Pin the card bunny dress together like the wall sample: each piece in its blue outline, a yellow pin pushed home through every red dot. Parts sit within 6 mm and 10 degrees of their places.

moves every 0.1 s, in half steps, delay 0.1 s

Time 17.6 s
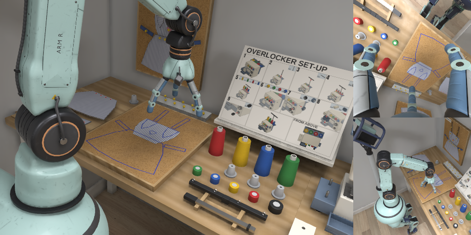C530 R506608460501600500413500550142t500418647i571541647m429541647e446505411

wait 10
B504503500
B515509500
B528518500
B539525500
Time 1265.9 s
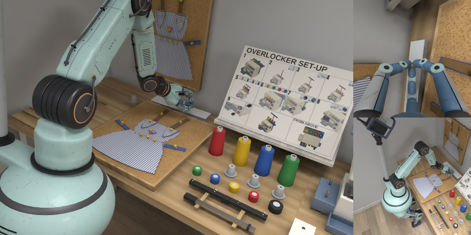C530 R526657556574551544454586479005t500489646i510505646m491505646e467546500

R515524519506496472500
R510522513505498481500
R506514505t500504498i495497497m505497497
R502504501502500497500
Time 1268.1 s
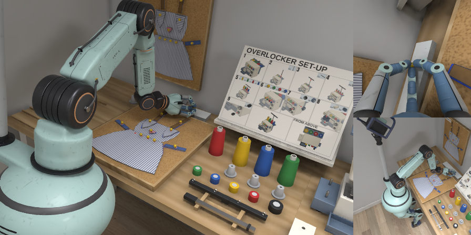C530 R529662561581534547471594483006t500489646i510505646m491505646e469558506

hold
hold
hold
R500502500
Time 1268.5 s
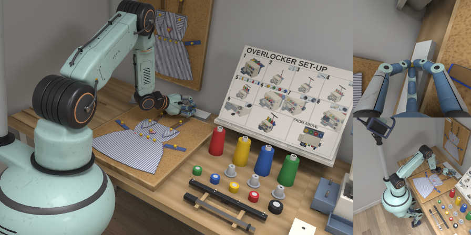C530 R529663561581534547471594483006t500489646i510505646m491505646e469558506

hold
R500502500
hold
R500502500
hold
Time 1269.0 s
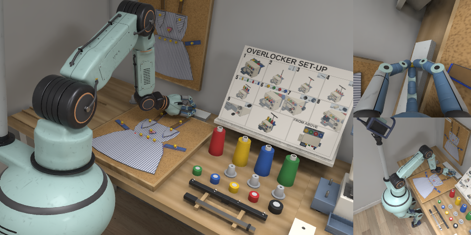C530 R529663561581534547471594483006t500489646i510505646m490505646e469559507

Rt500505498i495498498
hold
hold
R500500500499498502500
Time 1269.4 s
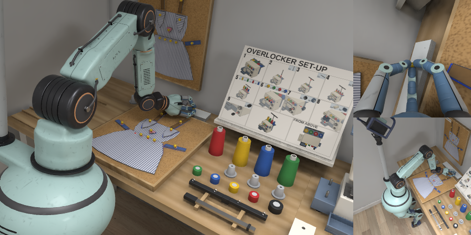C530 R529663561581534547471594483006t500489646i510506646m491505646e469559507

R500502500
R498502499498498503500
R498504499
R498502499498500503500
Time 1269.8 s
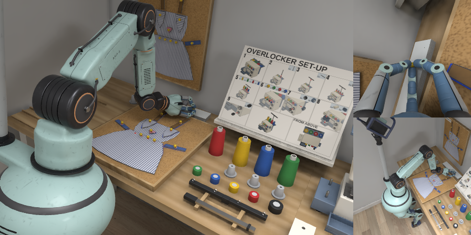C530 R528664561580536548470593481006t500490646i510506647m491505646e469558506

R498502499496500505500
R500500500497500508500
R500500500497500508500
R500500500496500505500
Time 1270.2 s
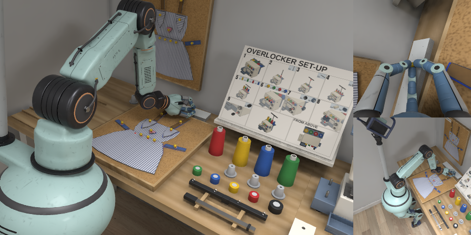C530 R528664560579540547466592479006t500490646i510506647m491505646e469556505

R500502500498500503500i494497497m505498498
hold
hold
R500498500t500503498i496497498m504498498
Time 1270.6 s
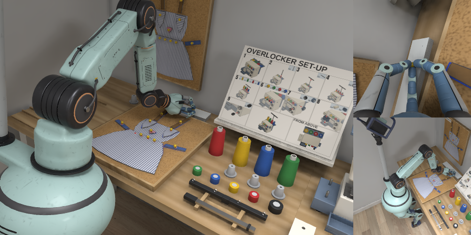C530 R528664560578542547464591478006t500490646i510506647m491505646e469556505

Rt500501499i499499499m501499499
Rt500499500i501500500m499500500
R498498499t500497500i503502500m497502500
R492492494t500495500i504503500m496503500
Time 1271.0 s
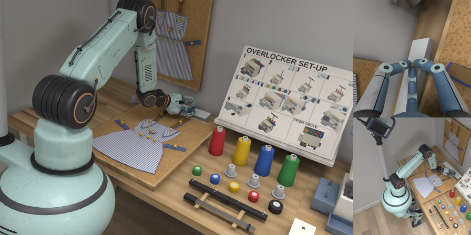C530 R528664560578542547464591478008t500489646i511506647m490506647e469555505

R485484491t500494500i505503500m495503500
R482468491i503502500
R482456491502502501500t500498500i501500500m499501500
R485448491505504506500
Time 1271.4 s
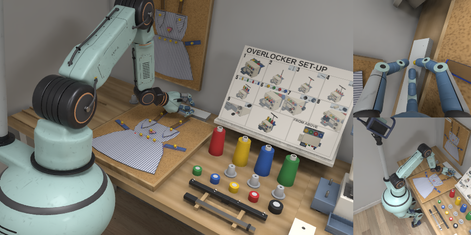C530 R525659559578542547464591478019t500483646i515509647m485509647e466549502

R489448491509506512500
R495466496513510520500
R502490501516514525500
R505500504518518526500
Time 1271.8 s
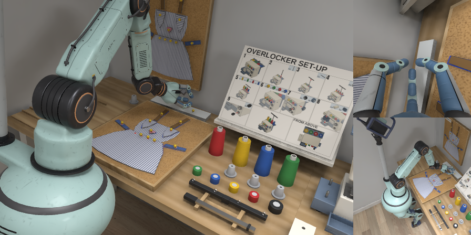C530 R523650557575547546453587488018t500483646i515508647m486509646e464540496

R505502504518518526500
R503502502518518526500
R504502501515518527500
R504502501515518527500
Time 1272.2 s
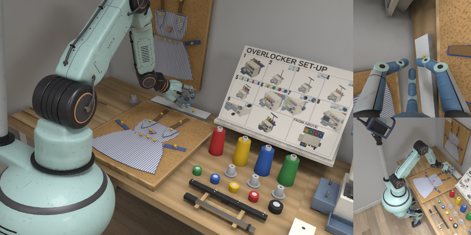C530 R524651558571556542436577506018t500483646i515508647m486509646e465538494

R503502502515520527500
R503502502514520524500
R503502502514520524500
R504502501513522525500
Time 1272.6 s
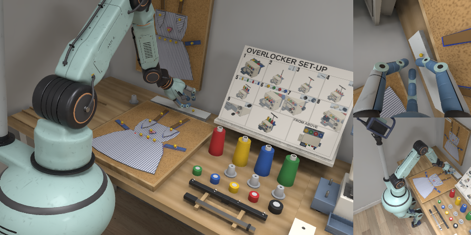C530 R524652558566565539425561525018t500483646i515508647m486509646e466536492

R504502501513524525500
R506502502513524525500
R506502502512524524500
R503502502512524524500
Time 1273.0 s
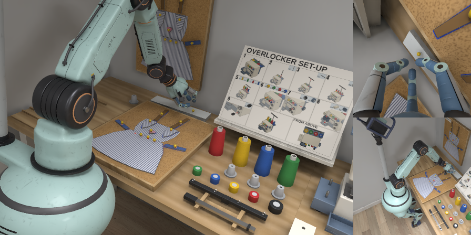C530 R525653558559573535421543544018t500483646i515508647m486509646e467536491

R502502501512524524500
R503502502511526521500
R506502502510526523500
R506504502509526522500
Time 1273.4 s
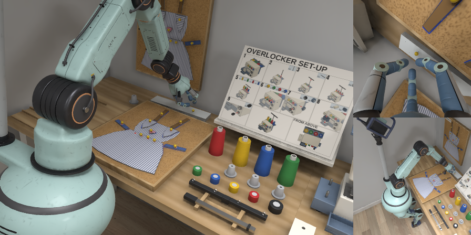C530 R526653559552580531425525562018t500483646i515508647m486509646e468536490

R504502501509526522500
R502504501509528522500
R503502502509528522500
R504504501507530520500
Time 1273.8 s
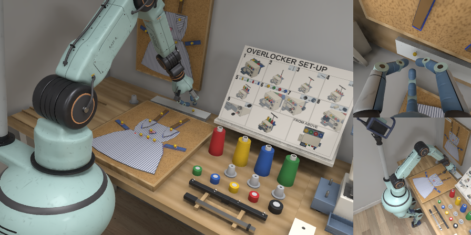C530 R526654559544586527437509577018t500483646i515508647m486509646e470537490

R504504501507530520500
R503502502505530519500
R503502502504530521500
R503504502504530521500
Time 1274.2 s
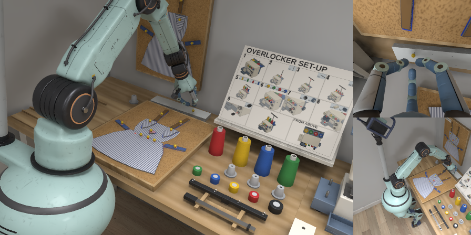C530 R527654559536591521455497589018t500483646i515508647m486509646e472539491

R503504502504530518500
R503502502504532518500
R503502502504532518500
R505502504501530518500
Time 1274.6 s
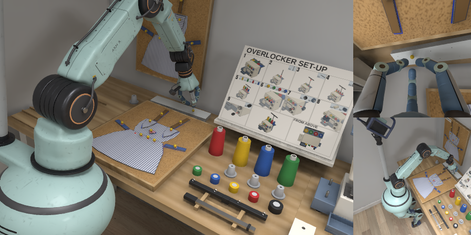C530 R528655560528595517478489597018t500483646i515508647m486509646e475541492

R505502504499530517500
R505502504499532517500
R504504501501532516500
R506504502499534514500
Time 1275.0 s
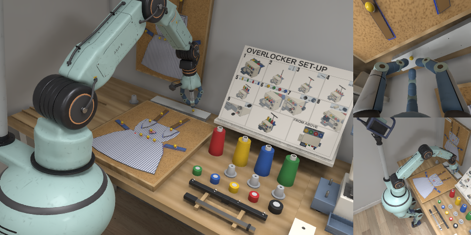C530 R528656560518598511503488599018t500483646i515508647m486509646e478546494

R505502504496532515500
R503502502496532515500
R503504502496532515500
R506504502495532514500
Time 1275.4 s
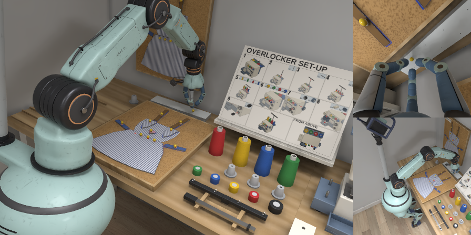C530 R529657560509599505529492595018t500483646i515508647m486509646e481551496

R506504502496532512500
R503502502495526509500
R502502501497520508500
hold
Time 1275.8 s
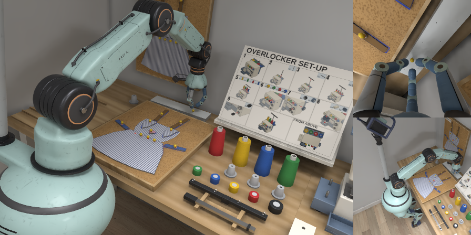C530 R530657561501600501549499587018t500483646i515508647m486509646e483556497

R500500500499504502500
hold
hold
hold
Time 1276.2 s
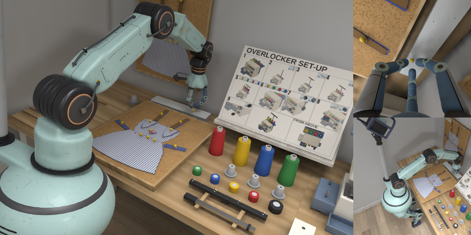C530 R530657561500600500552500585018t500483646i515508647m486509646e484557497

R502512501
R502524501
R502528501500498500500
R502526501
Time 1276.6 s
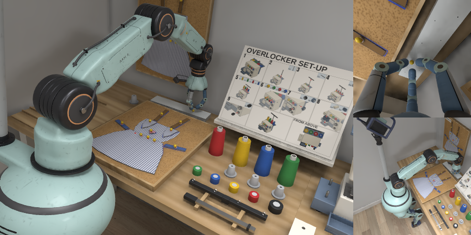C530 R530661561500600500552500586018t500483646i515508647m486509646e484559498

R500516500
hold
hold
Rt500504500i496498500m504497500
hold
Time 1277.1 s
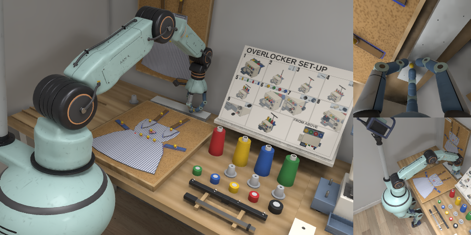C530 R530663561500600500552500586018t500483646i515508647m486509646e485560499

Ri496498500m504497500
Rt500504501i495497500m504497500
Rt500504501m504498500
Rt500504500i495497500m505498500
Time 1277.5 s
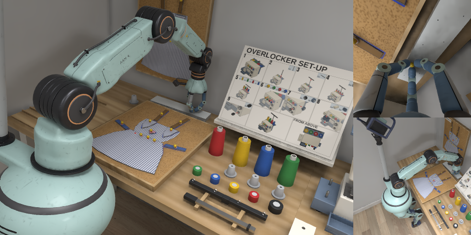C530 R530663561500600500552500586008t500488647i510506647m490505647e485560498

Rt500502498i496498498m503498498
Rt500505496i492496495m507496495
Rt500506496i491495494m508495494
hold
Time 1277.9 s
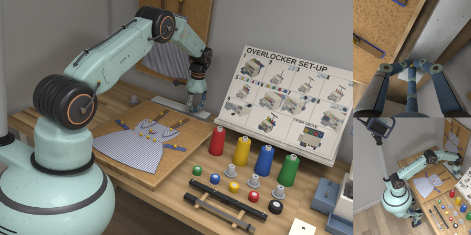C530 R530663561500600500552500586005t500488646i509505647m491505646e485560499

hold
hold
R500498500
R500494500
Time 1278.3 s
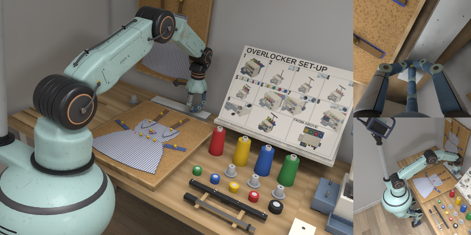C530 R530663561500600500552500586005t500489646i509505647m491505646e485560499

R500486500
R500480500
R500478500
R500476500
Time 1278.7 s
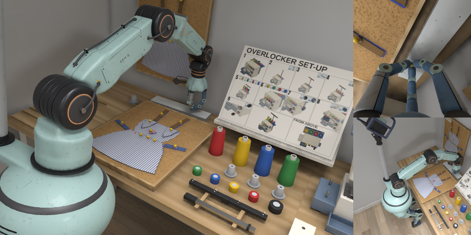C530 R530660561500600500552500586005t500489646i509505647m491505646e484558498

R500482500
R502490501
R500496500
R500498500
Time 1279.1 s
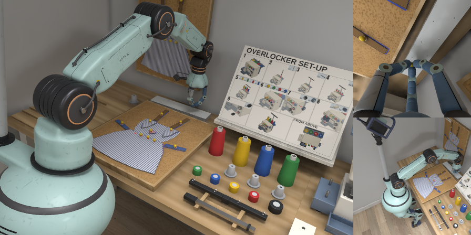C530 R530657561500600500552500586005t500489646i509505647m491505646e484557497

hold
hold
R485488486
R468478470
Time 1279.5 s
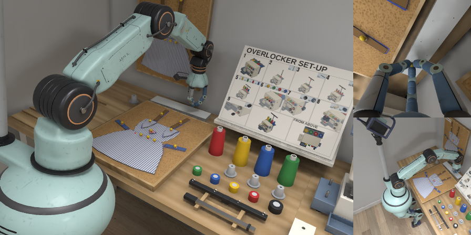C530 R530656561500600500552500586005t500489646i509505647m491505646e483555496

R445482450
R430494436499500502500
R425500430500500503500i492494495m507496496
R425500427
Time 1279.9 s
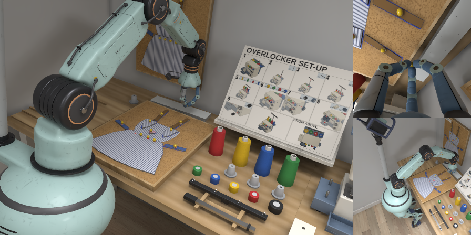C530 R517653549500600500551500586005t500489646i509505647m491505646e476539489

R423500426
R424500429
R422502427498500503500
R422502427
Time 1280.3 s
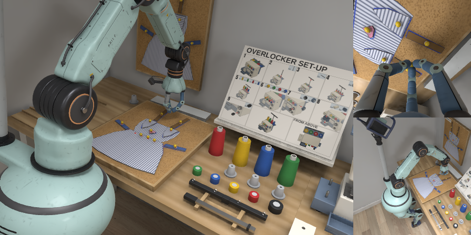C530 R501654534499600501551499586005t500489646i509505647m491504646e467527481

R424500429500500503500
R425500430500500503500
R427500431
R428502432
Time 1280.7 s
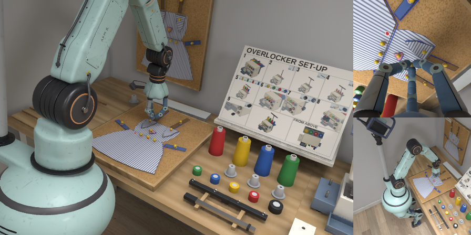C530 R484654518498600502552500586005t500489646i509505647m491504646e460519473

R443502446
R461500462
R479500481
hold
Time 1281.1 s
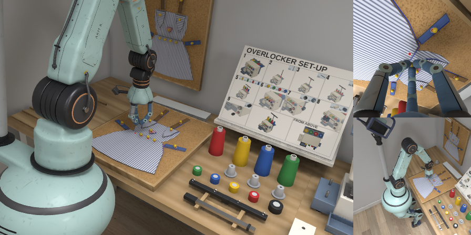C530 R473654507498600501551500586005t500489646i509505647m491504646e456515468

R500500500499500502500
hold
hold
R499510502
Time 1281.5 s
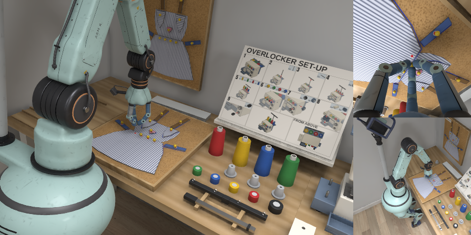C530 R473654507497600501551501586005t500489646i509505647m491504646e456515468

R496518502500502503500
R496518502
R499514502
R500510500
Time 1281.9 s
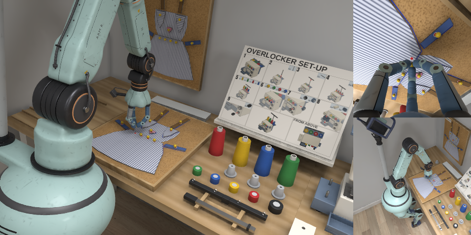C530 R472657507496600501552501585005t500489646i509505647m491504646e457517471

R500506500
R500504500
hold
hold
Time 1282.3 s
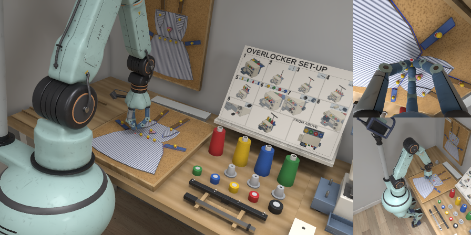C530 R472659507496600501552501585005t500489646i509505647m491504646e458518472

hold
hold
R500502500
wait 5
Rt500512494i484490489m514491491
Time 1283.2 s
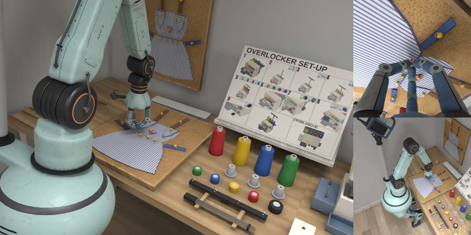C530 R472659507496600501552501585005t500489646i509505647m491504646e458518472

Rt500521488i473484478m525485481
Rt500526483i468481470m530482473
hold
Ri471484473m529484473
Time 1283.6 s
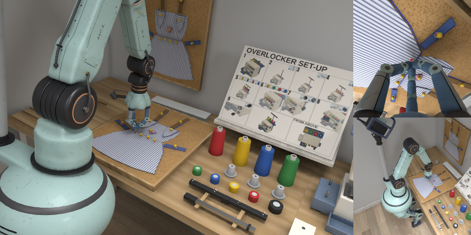C530 R472659507496600501552501585000t500493644i506503645m494502645e458518472

hold
hold
R500504500
R500506500
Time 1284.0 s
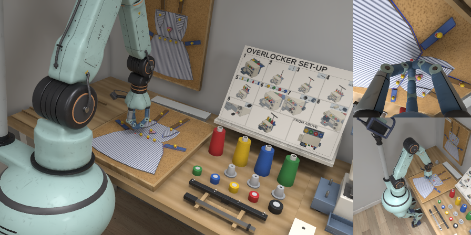C530 R472659507496600501552501585000t500493644i506503645m495502644e458518473

R500506500
R500508500
R500508500
R500508500
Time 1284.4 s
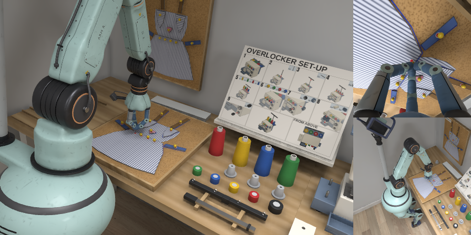C530 R472661507496600501552501585000t500495642i501506644m496501643e459519474

Rt500519487i476481475m527486475
Rt500497504i503496503m501502503
hold
Rt500499503
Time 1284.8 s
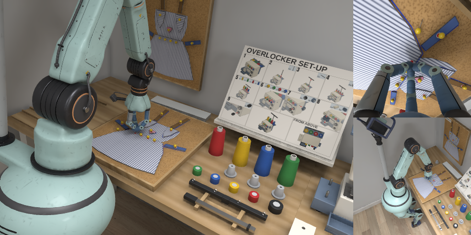C530 R472661507496600501552501585000t500492646i504506647m492502647e459519474

Rt500504500
R497496500t500504499i499498499m504500498
R492482501t500500499i502500499m501501498
R482470504500500497500t500494499i506502499m496504498
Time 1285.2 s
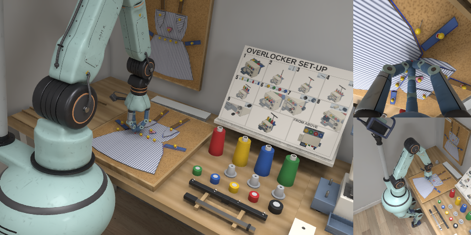C530 R471659507496600501552501585000t500492647i506505647m492504648e458518473

R461470508498500496500t500491500i508503500m493505499
R447476513498500496500t500492500i507503500
R450482512498500496500
R461486508
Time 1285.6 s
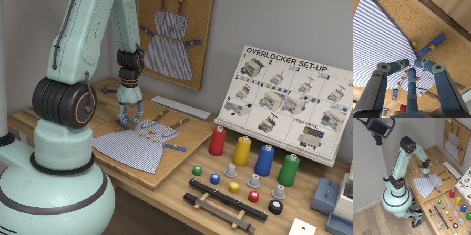C530 R462654510500600500552500585016t500484647i513508647m486508647e451515469

R479492504
R494498501500500500500
hold
hold
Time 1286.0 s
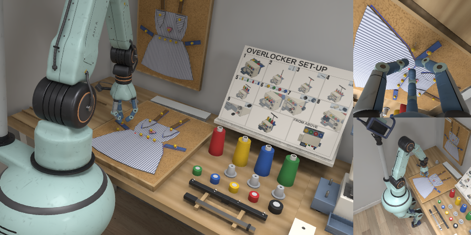C530 R459653510500600500552500585017t500483647i514508647m485509647e450514469

R497484500500492500500t500501500m501499500
R493470502500482500500
R493480502500462500500
R493500502500442500500
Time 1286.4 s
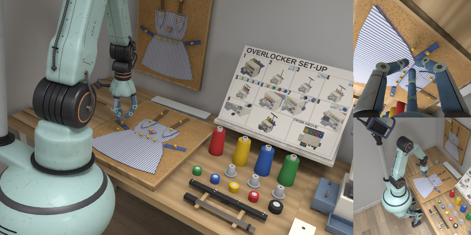C530 R458649510500600500539500592016t500484647i514508647m486508647e448512465

R493510502500434500500
R494514501500434500500
R496514499499434502500
R496514502499434502500
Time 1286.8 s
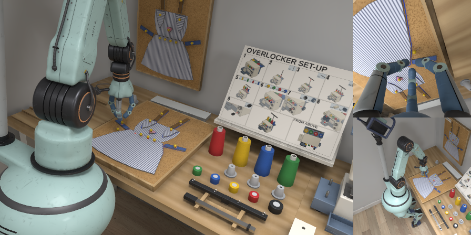C530 R457652510500600500489500599016t500484647i514508647m486508647e449513468

R496514502502434501500
R494514501502432501500
R494514501500432500500
R494514501500434500500
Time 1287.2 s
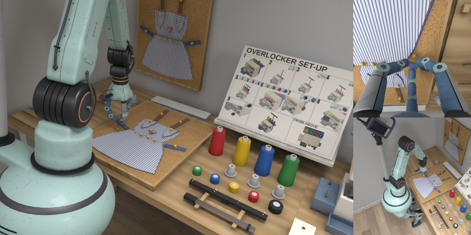C530 R456655511500600500442500581016t500484647i514508647m486508647e449515471

R494514501500434500500
R494514501500434500500
R496512502502444501500
R499508502502458501500
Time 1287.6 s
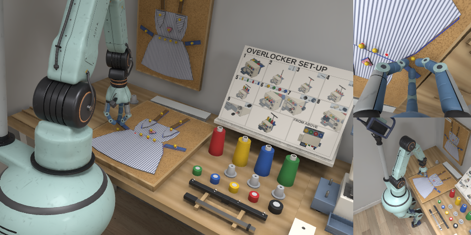C530 R455658511500600500411500546016t500484647i514508647m486508647e449517474

R500504500500478500500
hold
hold
R498510499i499500500
